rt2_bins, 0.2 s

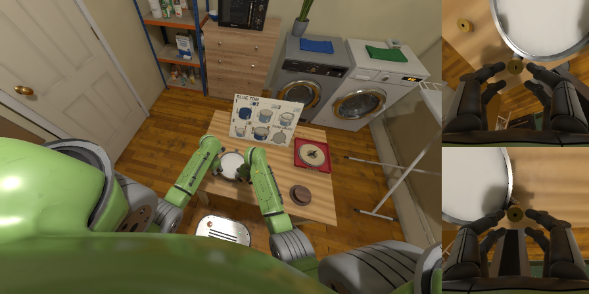R 383 -45 870, 0 -1 -100, 1 -100 1, 34, tips 18 -25 147, 18 25 147, -18 25 147, -18 -25 147. L 389 144 871, 0 0 -100, -55 -84 0, 34, tips 19 26 146, 18 -25 147, -18 -24 147, -18 25 147. Base. Camera 97 18 1637, 49 13 -86, 26 -97 0

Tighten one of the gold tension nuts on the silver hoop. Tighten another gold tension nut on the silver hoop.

0 129 123 128 129 128 204 187 128 128 128 128 128 128 128 128 128 128 128 128 126 123 128 128 127 206 186 128 128 128 128 128 128 128 128 128 128 128 128 128 128 128
